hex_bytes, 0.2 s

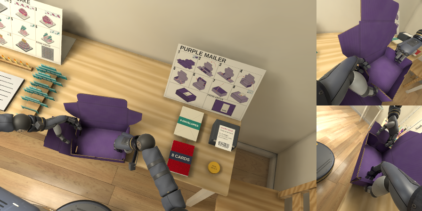R -52 1224 369, 6 100 2, -94 4 35, 15, tips 13 30 125, 23 60 125, 6 60 125, -10 43 57, -22 41 53. L -280 1178 423, 57 72 -39, -51 -7 -86, 64, tips 15 -8 125, 21 -86 126, 5 -88 126, -13 -84 121, -28 -89 109. Base. Camera 1265, 8 89 44, 100 -9 0

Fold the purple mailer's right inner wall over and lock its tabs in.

8247F48777F286B828FDC8008008008008008008008008008008008008008008007EA7DA89A7EE8117E07D28008008008008008007FF80D7F47FF7F3800800800800800800800
